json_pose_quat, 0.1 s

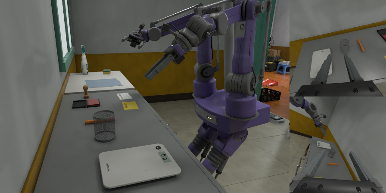R 445 -76 1179, 39 91 -12, 87 -32 37, 80. L 471 345 1094, 75 0 -66, -8 -99 -8, 40. Camera 681 1048 1246, -25 -92 -30, -96 26 0
{"right": {"position": [0.445, -0.076, 1.179], "rotation": [0.254, -0.534, -0.525, -0.612], "gripper": 0.080}, "left": {"position": [0.471, 0.345, 1.094], "rotation": [0.021, -0.910, 0.053, -0.410], "gripper": 0.040}}

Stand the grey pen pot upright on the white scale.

{"left": {"position": [0.507, 0.320, 1.061], "rotation": [0.009, -0.903, 0.046, -0.428]}}
